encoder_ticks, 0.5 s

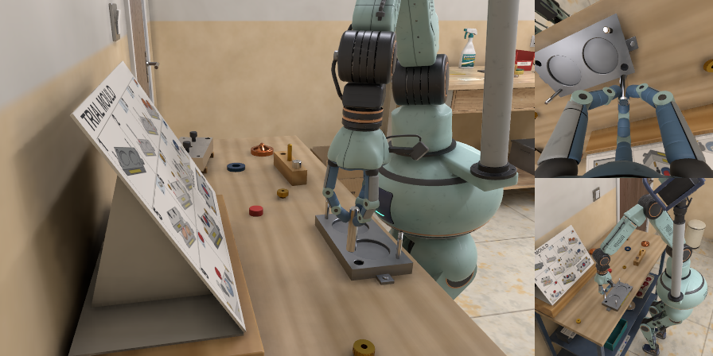R joints -52 23 105 -9 47 19, 283 377 110, 0 0 -100, 77 64 0, 9, tips 0 -13 146, 11 7 146, -11 6 146. Torso joints 270. Base. Camera 554 994 428, -19 -91 -36, -98 20 0
1454,2315,3248,1943,2578,2260,9,0,-13,146,11,7,146,-11,6,146,270,0,0,2048

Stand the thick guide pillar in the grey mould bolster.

1450,2328,3249,1944,2560,2267,15,0,9,133,-15,-11,125,16,-8,126,270,0,0,2048
